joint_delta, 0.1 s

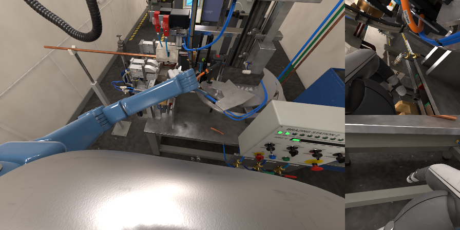R joints -11 23 -54 91 -39 -49 120, 376 -45 525, 15 40 -91, 86 -51 -8, 136, tips 86 -28 159, 33 175 164, 6 212 151, -14 54 83, -30 53 77. L joints 44 21 -59 110 -1 -107 49, 716 90 996, 10 36 -93, -99 -4 -13, 26, tips 22 -32 177, 22 -98 178, 9 -62 106, -13 -57 93, -31 -56 84. Torso joints 499. Camera 126 10 1601, 56 9 -82, 15 -99 0

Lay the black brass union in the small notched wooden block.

R500500500499500501501500t500500500i500500500m500501500r500499500l501500500 L515503479482510518473498t500498500i499499500m500499500r499500500l500500500
